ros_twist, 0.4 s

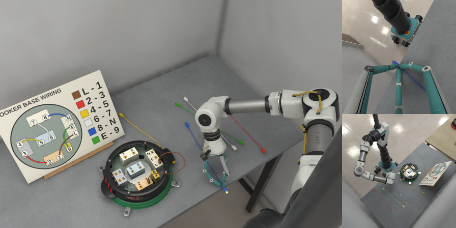R 350 -270 13, -50 2 -87, 87 -4 -50, 7, tips 0 -10 199, 9 4 199, -8 4 199. Base. Camera -43 218 1127, 54 -34 -77, -52 -85 1

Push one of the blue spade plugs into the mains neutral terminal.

twist: {linear: {x: -0.035, y: 0.000, z: -0.003}, angular: {x: 0.01, y: -0.05, z: 0.10}}
gripper: {position: 0.008}
thumb: {thumb_x: 0.000, thumb_y: 0.000, thumb_z: 0.000}
index: {index_x: 0.000, index_y: 0.000, index_z: 0.000}
middle: {middle_x: 0.000, middle_y: 0.000, middle_z: 0.000}
cmd_vel: {linear: {x: 0.000, y: 0.000}, angular: {z: 0.000}}
